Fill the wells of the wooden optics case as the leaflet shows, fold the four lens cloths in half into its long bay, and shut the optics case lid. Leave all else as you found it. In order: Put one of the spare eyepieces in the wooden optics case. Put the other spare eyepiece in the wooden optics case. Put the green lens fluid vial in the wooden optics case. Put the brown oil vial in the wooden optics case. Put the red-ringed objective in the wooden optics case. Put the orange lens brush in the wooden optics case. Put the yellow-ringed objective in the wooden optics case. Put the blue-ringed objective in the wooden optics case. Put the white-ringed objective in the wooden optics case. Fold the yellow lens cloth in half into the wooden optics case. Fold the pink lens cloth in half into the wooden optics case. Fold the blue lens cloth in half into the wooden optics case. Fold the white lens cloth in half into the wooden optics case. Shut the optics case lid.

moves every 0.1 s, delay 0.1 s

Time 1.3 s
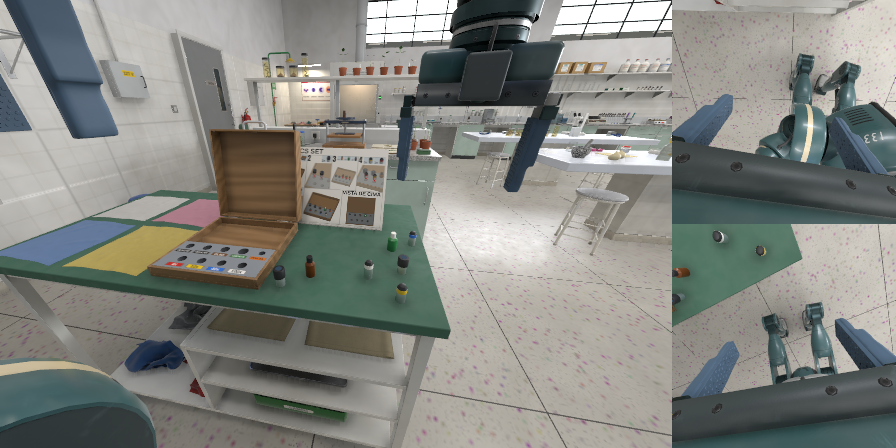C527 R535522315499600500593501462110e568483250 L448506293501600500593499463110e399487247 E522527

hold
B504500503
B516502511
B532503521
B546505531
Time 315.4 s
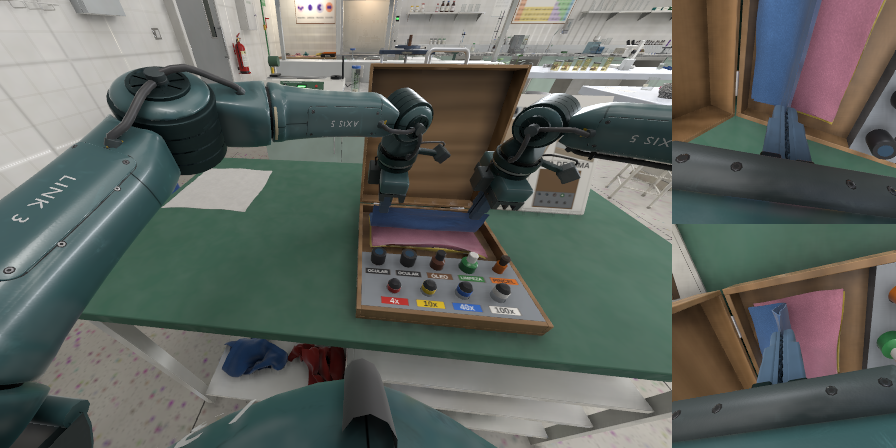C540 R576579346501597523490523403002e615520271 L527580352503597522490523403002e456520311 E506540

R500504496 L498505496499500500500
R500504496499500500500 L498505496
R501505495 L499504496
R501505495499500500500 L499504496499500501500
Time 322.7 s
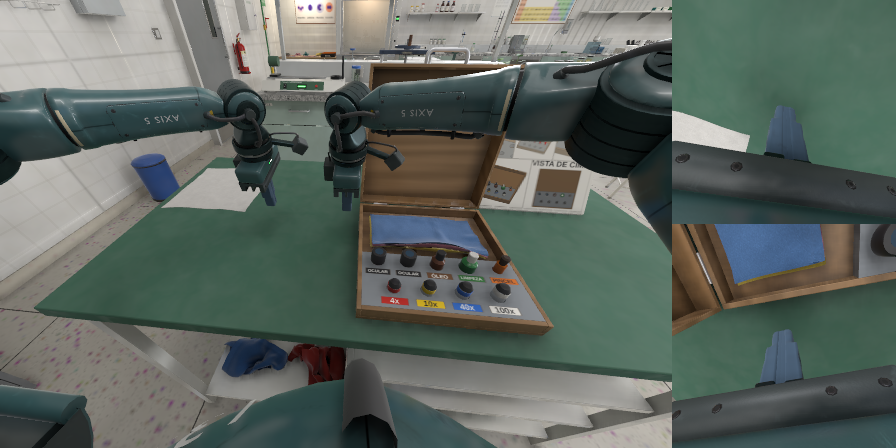C540 R505577352502598517490517402000e564514298 L461579357501598517490518402000e402521301 E506540

hold
hold
B500501500
B500504500
B500508500
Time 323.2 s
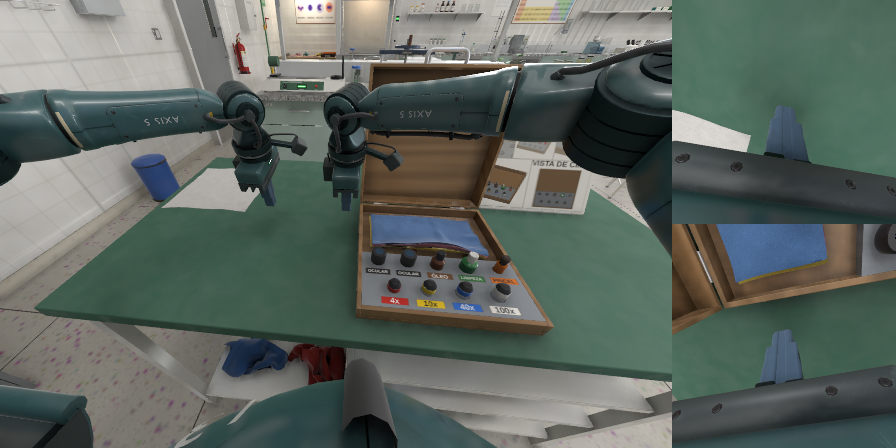C540 R505577352502598518490518402000e563514298 L461579358501598518490518402000e401522301 E506540

B500512500
B500516500
B500520500
B500524500
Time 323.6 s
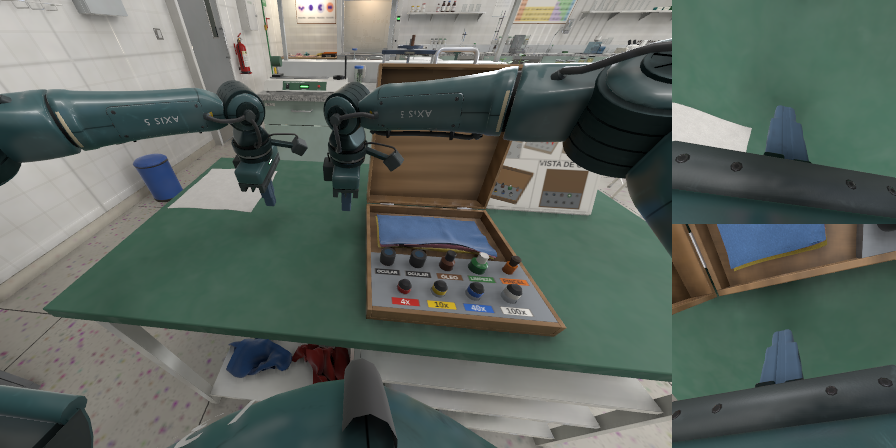C540 R505577352502598518490518402000e563514298 L461578358501598518490518402000e401521301 E506540

B500528500
B500530500
B500533500
B499535501
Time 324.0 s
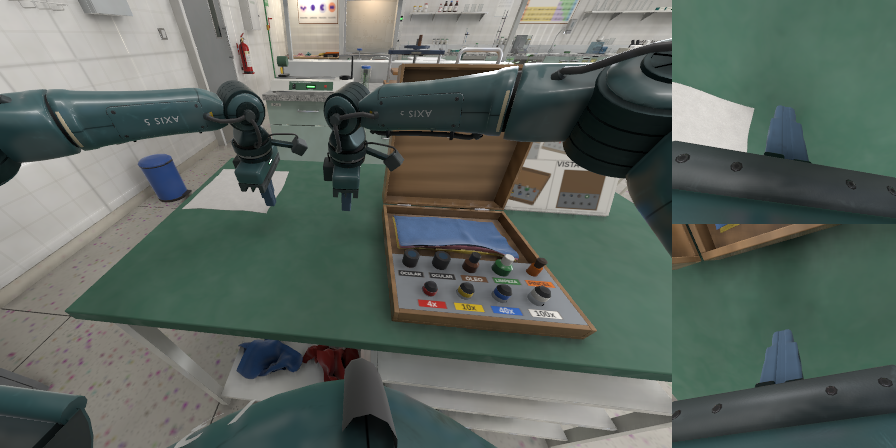C540 R505577352502598518490518402000e564514298 L461578358501598518490518402000e402521301 E506540

B499537501
B500538500
B500540500
B500540500
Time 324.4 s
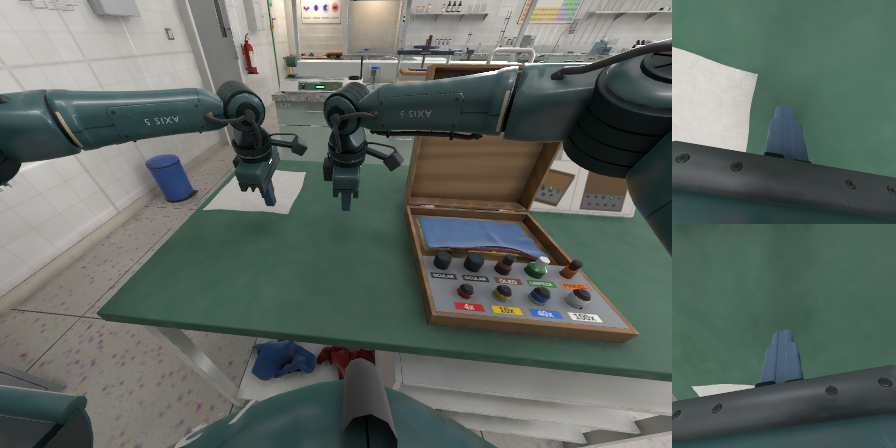C540 R505577352502598518490518402000e563514298 L461579357501598518490518402000e401521301 E506540

B500539500
B500539500
B500539500
B500537500
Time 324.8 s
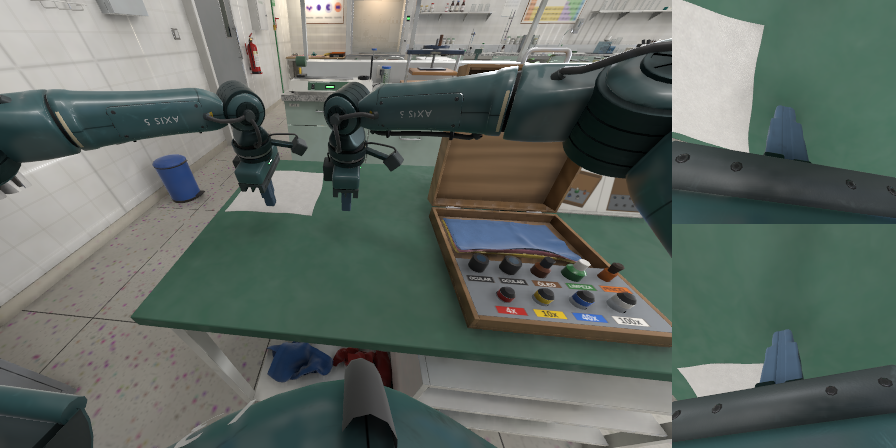C540 R505577352502598518490518402000e564514298 L461579358501598518490518402000e402521301 E506540

B500535500
B499533501
B499531501
B500528500
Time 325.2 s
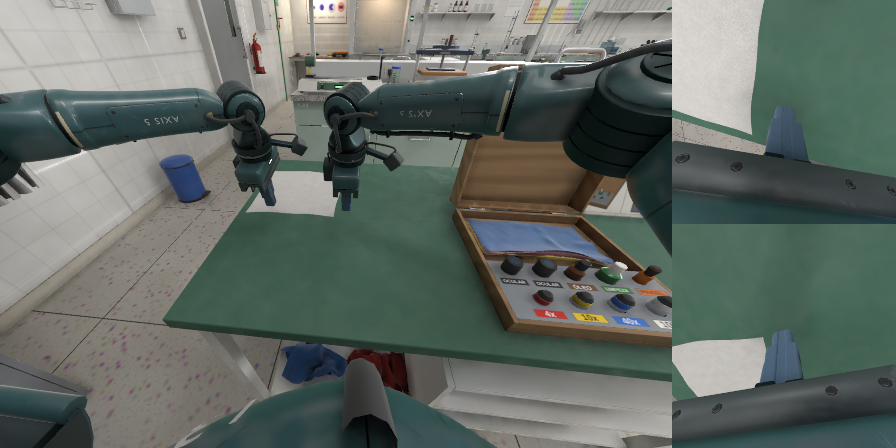C540 R505577352502598518490518402000e564514298 L461579358501598518490518402000e402522301 E506540

B500525500
B500521500
B500517500
B500513500
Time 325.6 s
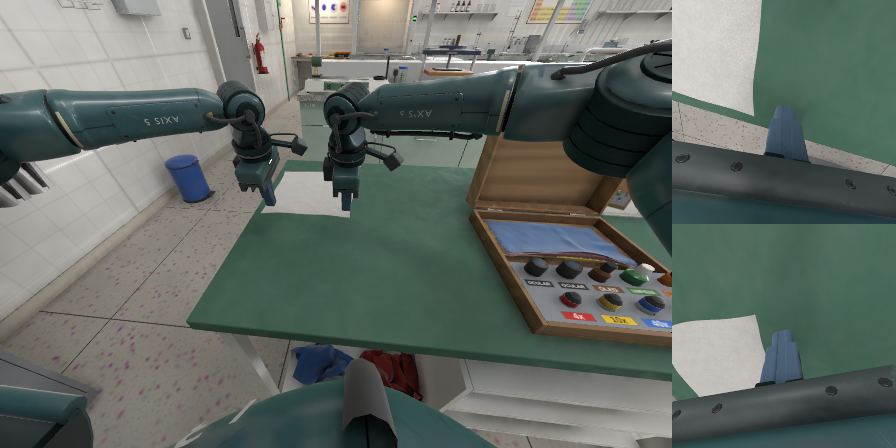C540 R505577352502598518490518402000e565514298 L461579358502598518490518402000e403522301 E506540

B500509500
B500505500
hold
hold
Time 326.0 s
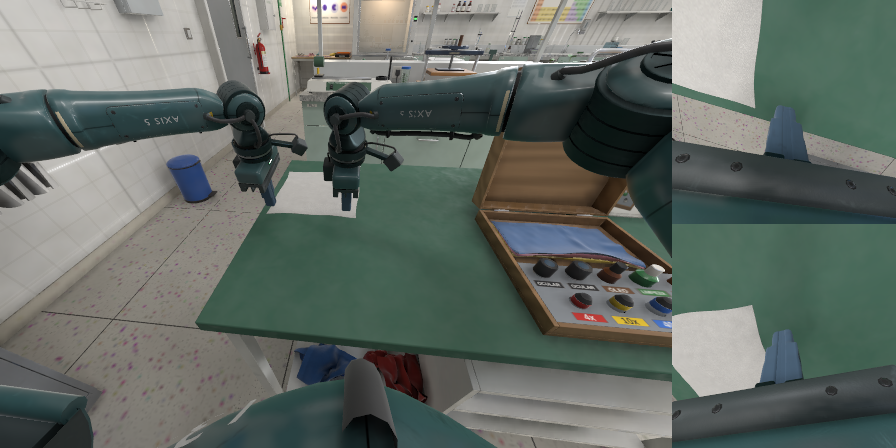C540 R505577352502598518490518402000e564514298 L461579358501598518490518402000e402521301 E506540

hold
hold
R500501506 L500500506
R499501512 L499501512
R499504520501500500500 L499503520501500500500
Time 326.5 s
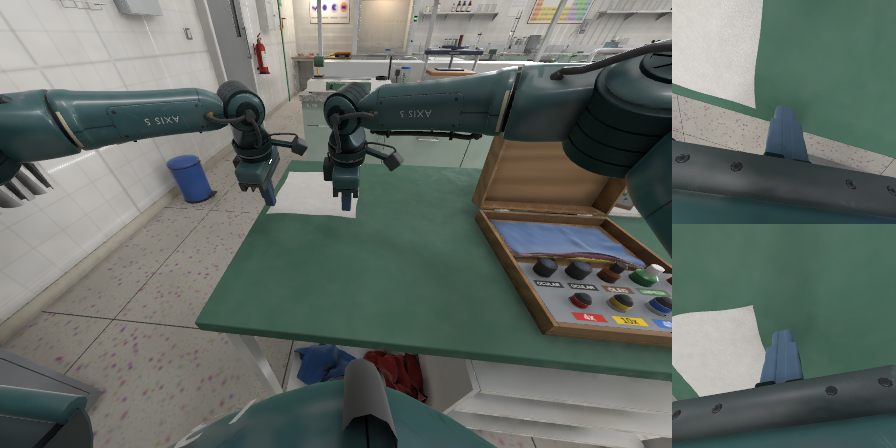C540 R505577354502598518490518402000e562515299 L461578359501598518490518402000e403522302 E506540

R498506525 L499506525
R499509527502500500500 L499508528502500499500
R499512527 L499511527
R499514525502500499500 L499513525502500500500
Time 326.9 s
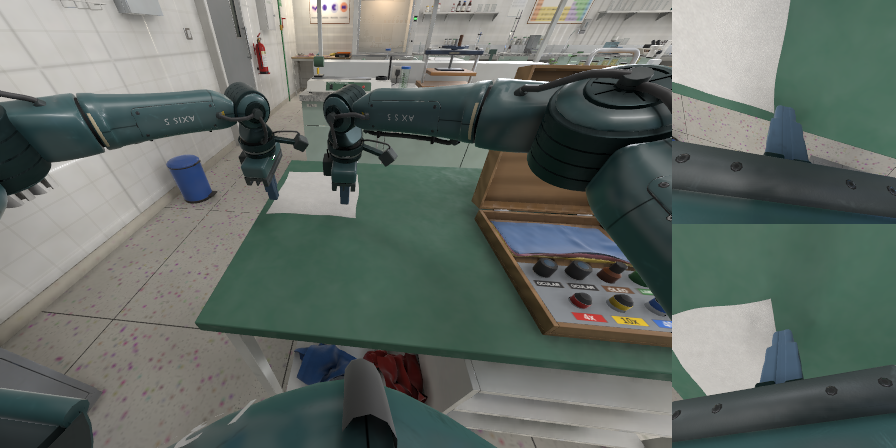C540 R505580364502598519490519402000e555521301 L461581369502598519490519402000e408525305 E506540

R498516524 L500515524
R498519521502500500500 L500518521502500500500
R499521518 L500521518
R500521513 L501521513
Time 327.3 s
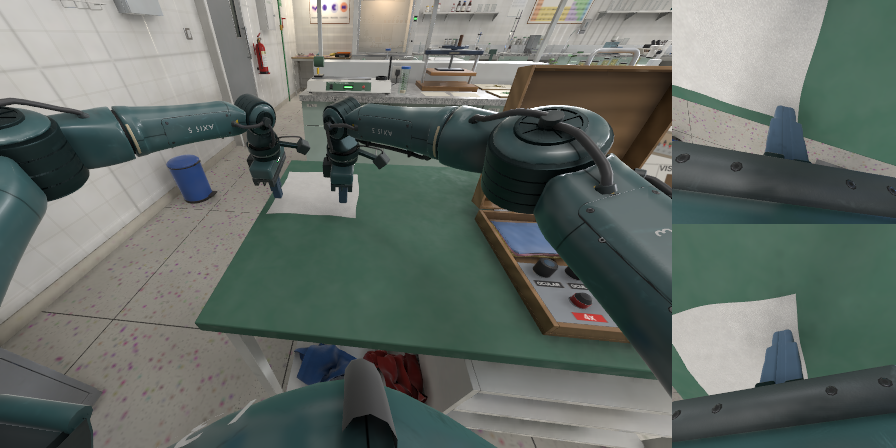C540 R504587373502598521490521403000e547530302 L461588378502598521490521403000e413529309 E506540

R500518509 L501518509
R500514505 L501514505
R500510502 L500510502
R500505500
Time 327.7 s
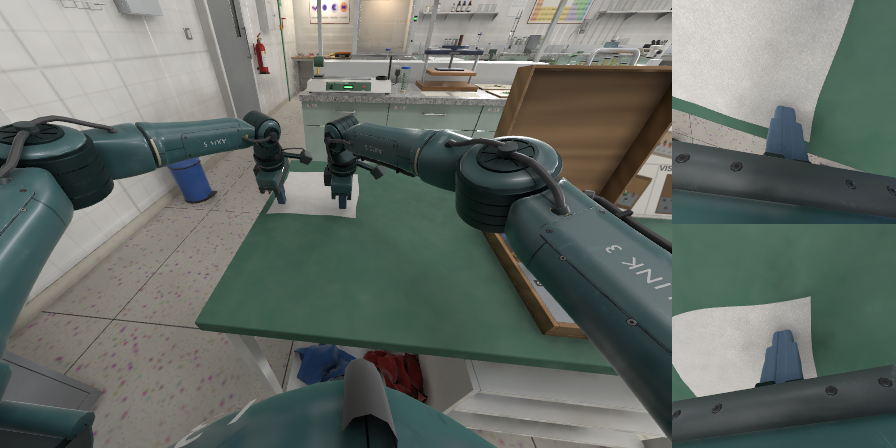C540 R504594377502598521490521403000e544534303 L461595382502598521490522403000e415533310 E506540

L500502500
hold
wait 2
R500501501 L500501500
R500502501
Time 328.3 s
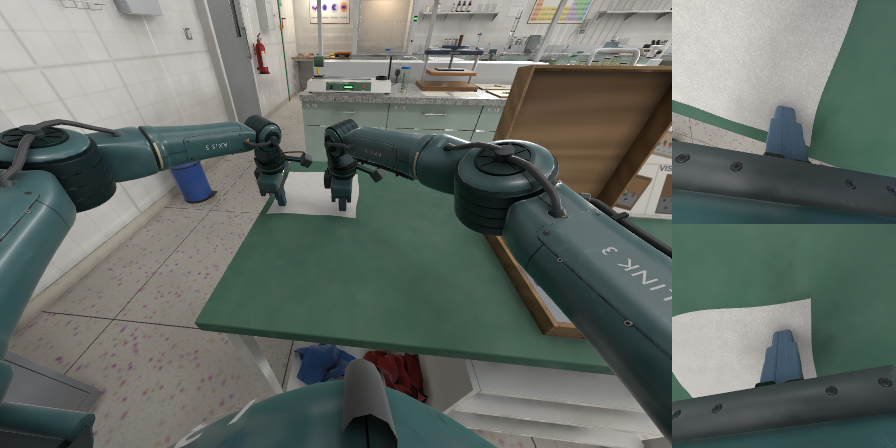C540 R504595377502598522490522403000e544535303 L461596382502598522490522403000e415533310 E506540

L500502501
R500502500 L500502501
R500502500 L500503500
R500503500 L500503500
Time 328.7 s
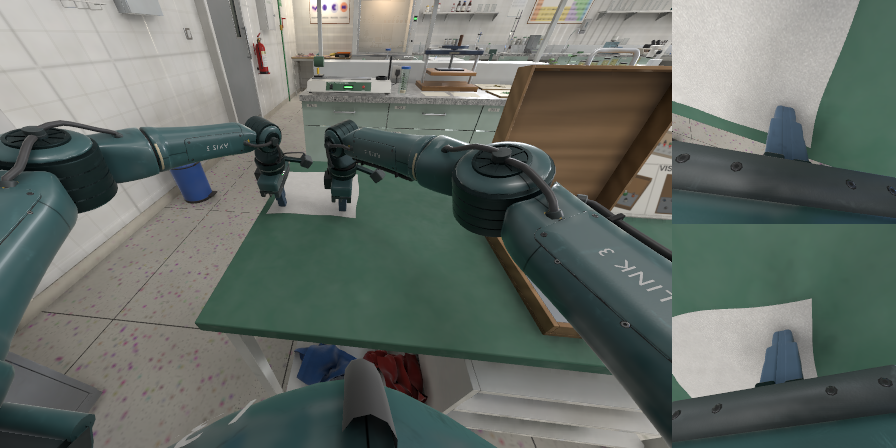C540 R504596377502598522490522403000e544535303 L461597382502598522490522403000e415533310 E506540

L500503501
L500503501
hold
hold
R500502500
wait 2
R500503499 L500503499
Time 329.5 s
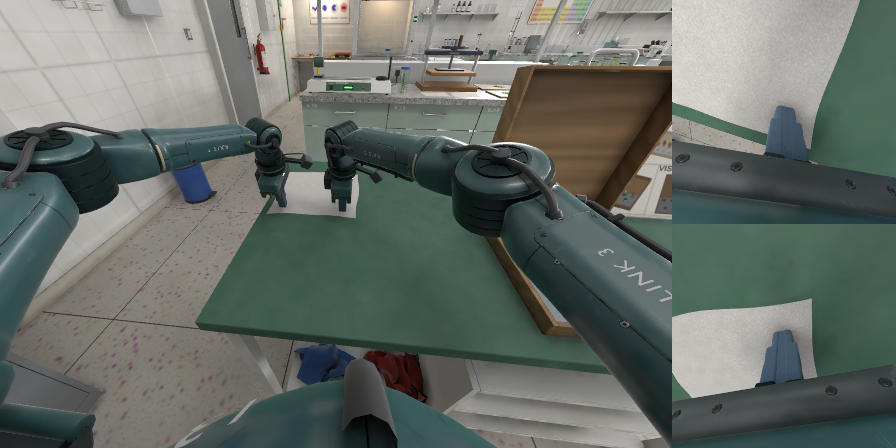C540 R504596377502598522490522403000e544535303 L461598382502598522490522403000e416534310 E506540

R500503496499499500500 L499503496499500500500
R499503491498499500500 L499503492498500500500
R499503486497500500500 L498504487497499500500
R498504484496500500500 L498504484497500500500
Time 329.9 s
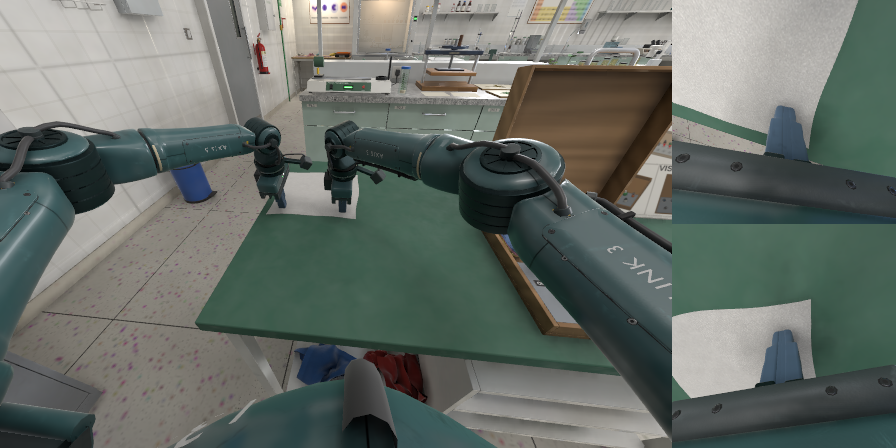C540 R504596374502598521490521403000e547534303 L461598380502598520491520403000e414533310 E506540

R498505484496500500500 L498505483496500501500
R498505483496500500500 L498505483496500501500
R498505482496500500500 L498506483496500501500
R498505481496499500500 L498506482496500501500
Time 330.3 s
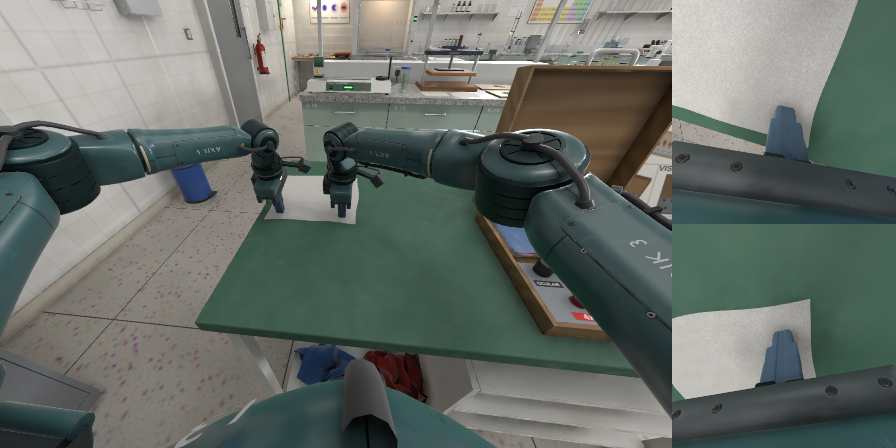C540 R503596369502599517490517402000e551531303 L460598374502598517491517402000e410532308 E506540

R498505482495499500500 L497506482496500501500
R498505482 L497506482496500500500
R498505482496500500500 L497506481496500500500
R498505481496500500500 L497506481496500501500
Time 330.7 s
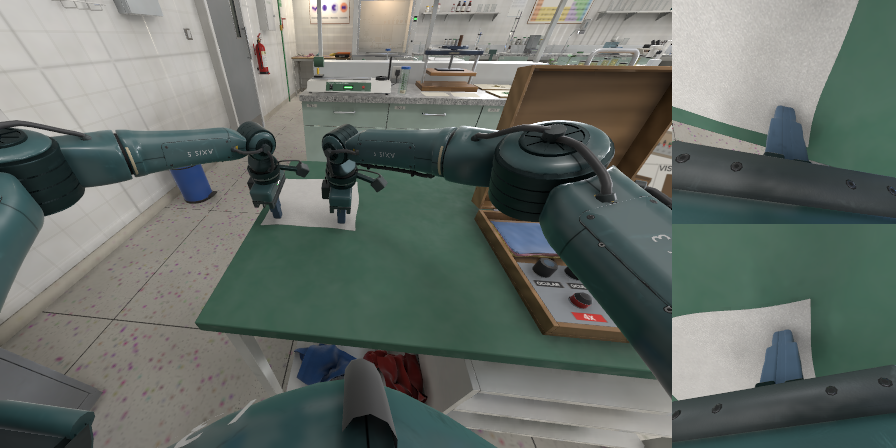C540 R503596362501599514491514401000e554529303 L459598368502599514491514401000e406532306 E506540

R498505482496500500500 L498506482496500501500
R498504482496500500500 L497506482495500501500
R498504482496500500500 L497506481
R498504482496500500500 L498505481496501501500
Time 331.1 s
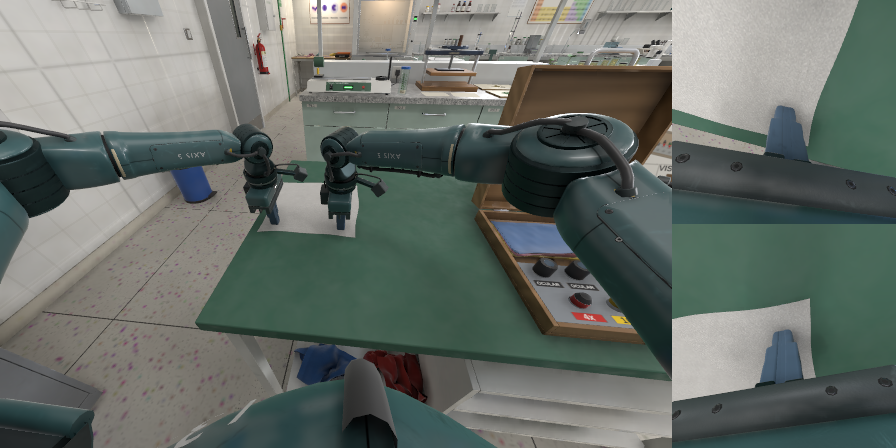C540 R502596356501600510490510401000e557528303 L459598361502599511491511401000e404531304 E506540

R498504482496499500500 L498505481496501501500
R498504482 L498505482496500501500
R498504482497500500500 L498505482
R499503482497500500500 L497505482497500501500
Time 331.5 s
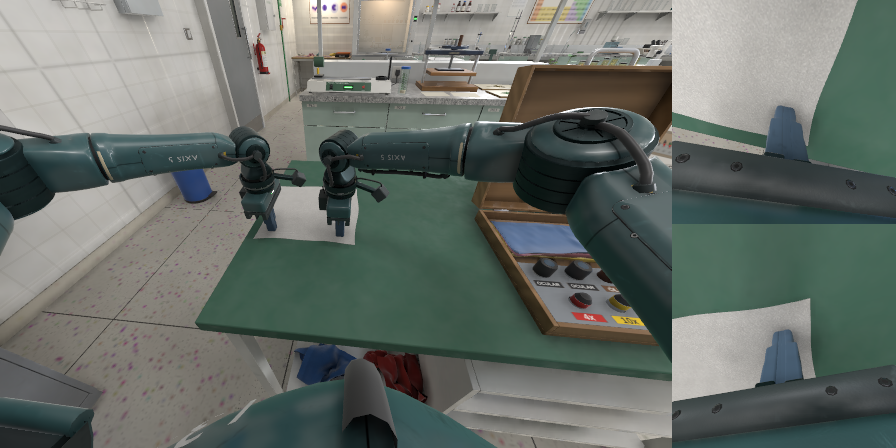C540 R501596350501600507491507401000e560526302 L458598355501600508491508401000e401531303 E506540

R499503482496500500500 L497505482496500501500
R499503483 L498504482
R499503483497500500500 L498504482496500501500
R499503482497500500500 L498504482
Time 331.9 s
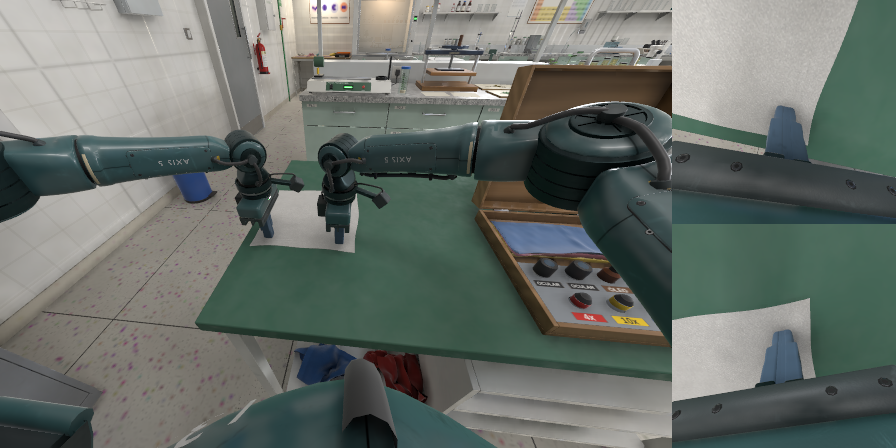C540 R501596343500600504490504401000e562525302 L458598349501600504491504400000e398531301 E506540

R499503483497500500500 L498504482497501500500
R499502484 L498503483497500500500
R499502485498499500500 L498503485497500501500
R499502488498499500500 L499503488
